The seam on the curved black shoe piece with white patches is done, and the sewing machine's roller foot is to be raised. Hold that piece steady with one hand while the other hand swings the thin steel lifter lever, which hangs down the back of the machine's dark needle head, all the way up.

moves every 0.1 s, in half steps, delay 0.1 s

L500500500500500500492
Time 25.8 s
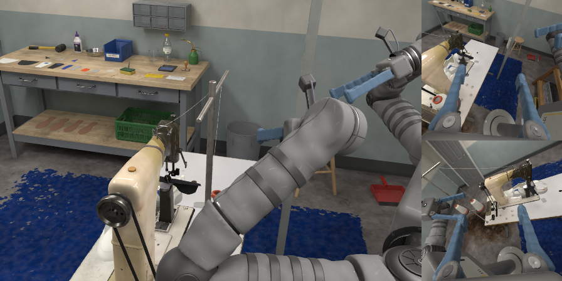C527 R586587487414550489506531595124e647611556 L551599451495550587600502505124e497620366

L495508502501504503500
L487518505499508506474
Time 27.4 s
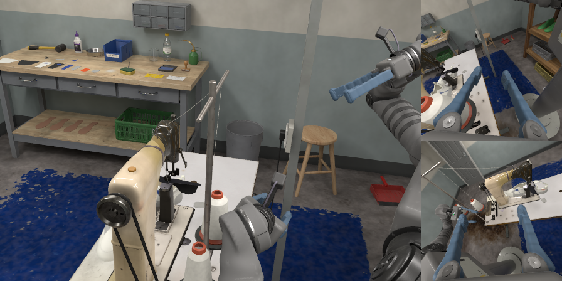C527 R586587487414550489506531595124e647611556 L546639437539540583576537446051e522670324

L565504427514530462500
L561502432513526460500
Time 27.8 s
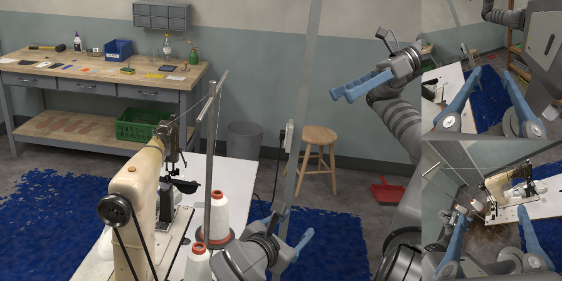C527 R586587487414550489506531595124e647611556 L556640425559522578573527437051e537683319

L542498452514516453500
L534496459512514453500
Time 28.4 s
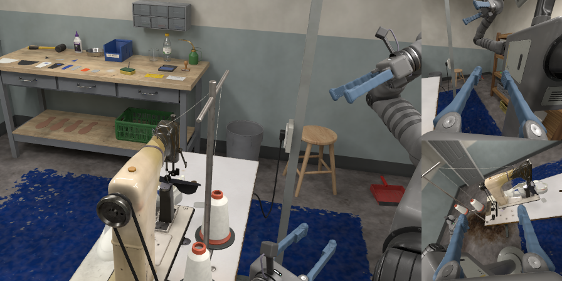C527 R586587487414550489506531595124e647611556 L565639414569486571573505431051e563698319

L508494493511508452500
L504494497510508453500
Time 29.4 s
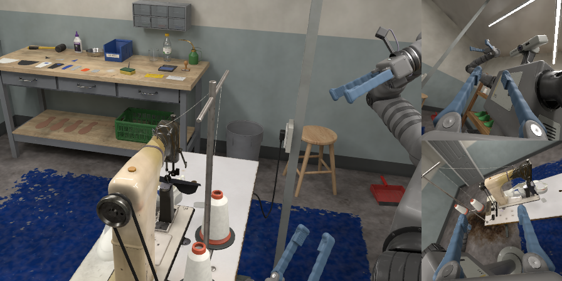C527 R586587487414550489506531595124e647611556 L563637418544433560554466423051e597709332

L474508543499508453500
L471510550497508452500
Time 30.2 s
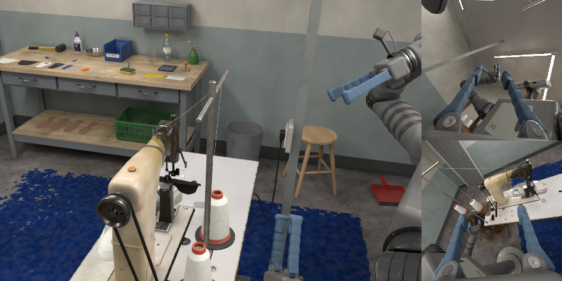C527 R584589489414550490506531595124e647612556 L551642437510423563523440423051e607711343

R427572553509504500500 L439540597476502454500
R420578558509504500474 L433546603474502458500
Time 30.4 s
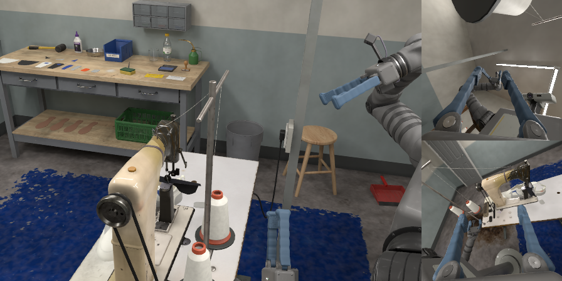C527 R579594492414550491507529596124e648616557 L546644444501426567513433427051e607712346

R418578558509504500500 L431552608473500460500
R418580558509504500483e510578498 L431556613472500462500
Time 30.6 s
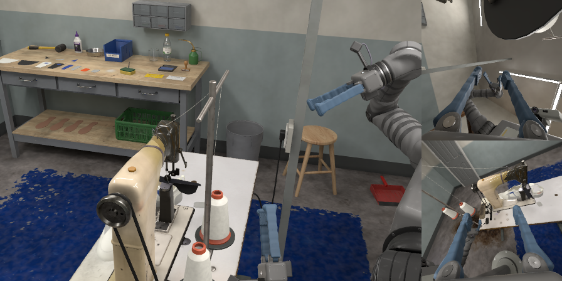C527 R572600497414550493508526596098e650623558 L541648453492431572504427431051e605713349

R420580558508504502500 L435560617472498466500
R419580560510506503488 L440562620473498469500
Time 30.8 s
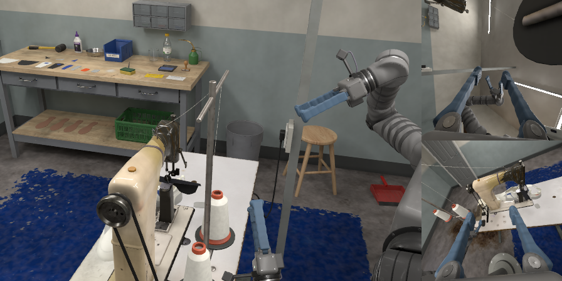C527 R565607502414551495509524597086e651630558 L535653463485438577496422437051e601715352

R417578559510506503500 L449562622472496475500
R417578559511506501488 L454562624472496480500
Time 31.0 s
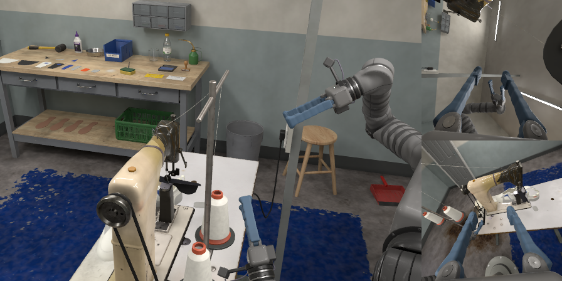C527 R558613507413550498510522597074e652636557 L530658473480445581489419442051e595716356

R417578559509504500500 L457564624472494484500
R417580559509504500488 L458564624474492489500
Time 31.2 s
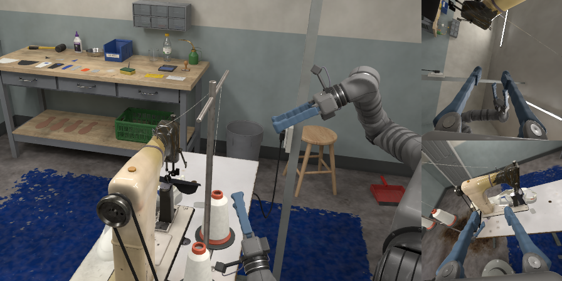C527 R549622513414550501512518598062e652643556 L525664486476454585484415450051e584716362

R419580560510504503500 L458564624473488496500
R419580560510506503500 L457564624471484499500
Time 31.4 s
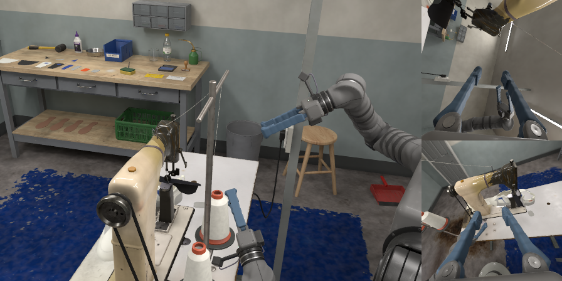C527 R544627517414550502512517598050e652646555 L523668494473459587483413454051e581716365

R419580560510506503500 L452562624471478505500
R417578559508506502500 L445558620469474509500
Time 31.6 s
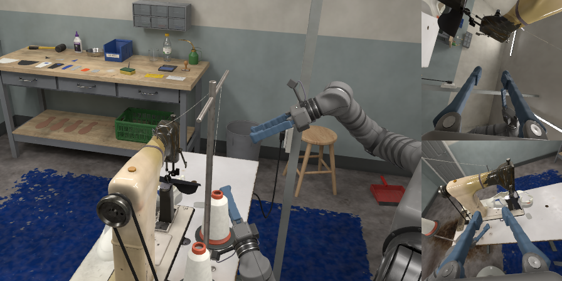C527 R536635523413550505514513598050e650652554 L518675507468467589486409461051e571715374

R417578559509504500500 L443552615467470513500e400462580
R417578559511504501500 L442548603464468514500
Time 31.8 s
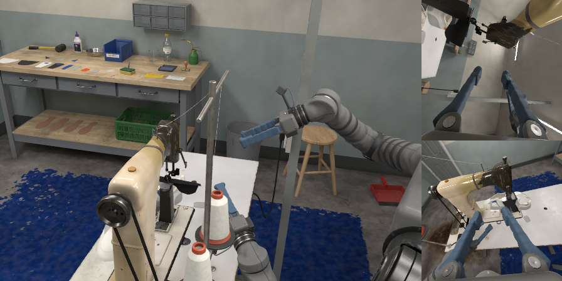C527 R530640527413549507515512598050e649654553 L515678515463472589490406466051e569714378

R417578559511504501500 L448546591462468514500
R417578559510506503500e462550472 L456546581460470514500
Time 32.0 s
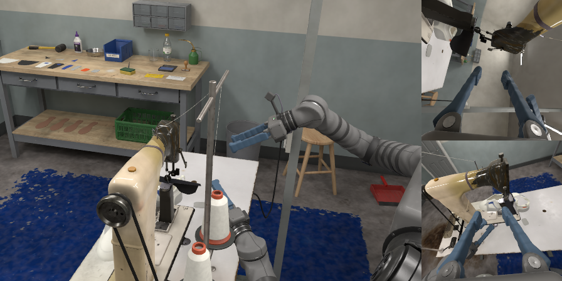C527 R522648533413549510516508598050e645659550 L509683525454481587498403477051e558709388

R417580559508506502500 L466546573457474514500
R417580559508506502500 L476546566454476511500
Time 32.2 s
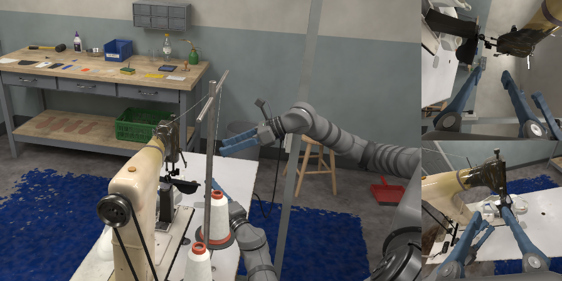C527 R515655538413549512517506598050e642663548 L506687532448489584503401489051e554705395

R421576557508504502500 L487544558454482511500
R427570553510504503500 L496540549458486508500
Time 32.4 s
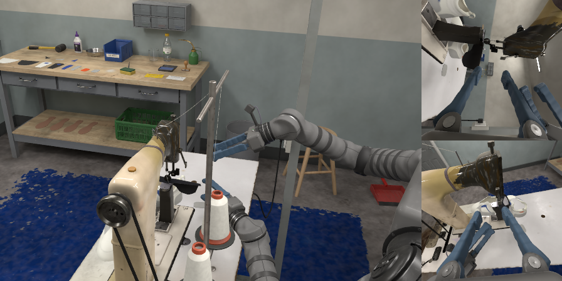C527 R509660541414548514518504598050e640665547 L505689536444495582506400499051e553704398

R438556543508504502500 L499534538463490506500
R453542532 L503524526473494505500
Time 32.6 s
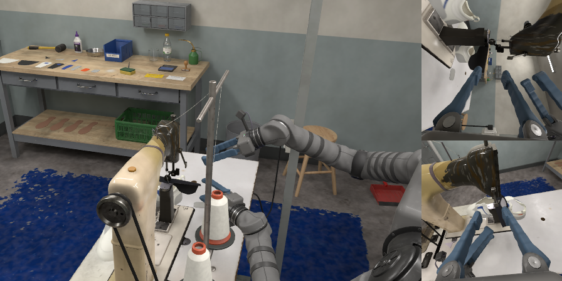C527 R502667546413547516519501598050e635669543 L504693540440505580509401513051e552700406

R471524522 L502516514483496503500
R486512511502502501500 L501508507
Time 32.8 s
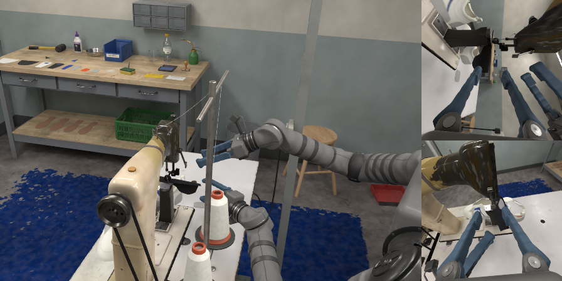C527 R499669548414547517520501598050e634669543 L504695542439509579510402519051e552699407

hold
L500500500498500499500
